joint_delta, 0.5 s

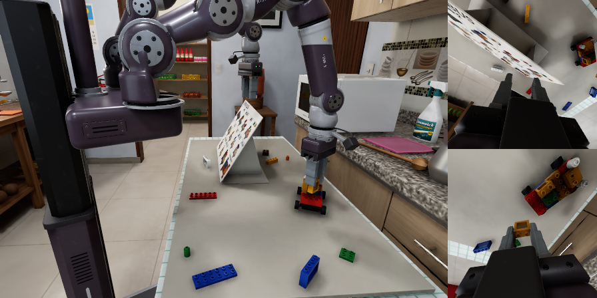R joints 18 64 -10 105 -1 20 -117, 460 -323 952, 0 -1 -100, 99 17 0, 31. L joints -16 30 15 84 0 51 15, 493 60 1140, 0 0 -100, -2 -100 0, 40. Torso joints 861. Base. Camera -66 -721 1262, 47 81 -34, 87 -49 1

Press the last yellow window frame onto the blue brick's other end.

R435586462302505650264490 L500498500502500499500500 B500500500
